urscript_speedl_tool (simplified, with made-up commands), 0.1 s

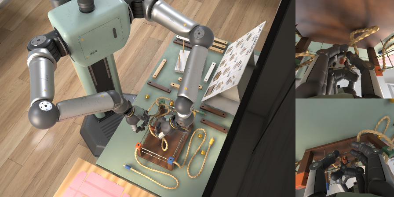R -95 1352 693, 40 92 6, 46 -25 85, 27, tips 0 -23 145, 23 24 147, 0 21 147, -23 -21 97. L -29 1360 657, -49 86 17, -33 0 -94, 4, tips 0 12 146, 23 -1 142, 0 -9 146, -23 22 98. Base. Camera 1442, -5 85 52, 100 6 0

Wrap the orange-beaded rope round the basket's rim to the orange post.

right: speedl(in_tool([-0.040, -0.002, -0.011, 0.62, -0.03, -0.22]), a=5)
right: rq_move(201)
right: set_thumb([0.000, 0.000, 0.000])
right: set_index([0.000, 0.000, 0.000])
right: set_middle([0.000, 0.000, 0.000])
right: set_ring([0.000, 0.000, 0.000])
left: speedl(in_tool([-0.063, -0.011, 0.018, 0.00, 0.00, 0.00]), a=5)
left: rq_move(255)
left: set_thumb([0.000, 0.000, 0.000])
left: set_index([0.000, 0.000, 0.000])
left: set_middle([0.000, 0.000, 0.000])
left: set_ring([0.000, 0.000, 0.000])
set_base([0.000, 0.000, 0.00])
